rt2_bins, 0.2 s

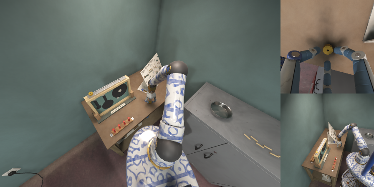R 517 -86 45, 0 0 -100, 31 -95 0, 38, tips 0 -27 147, 23 14 146, -23 14 146. Base. Camera 13 134 834, 61 -14 -78, -22 -97 0

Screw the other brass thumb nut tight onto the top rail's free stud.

0 129 128 114 128 128 128 187 128 128 128 128 128 128 128 128 128 128 128 128
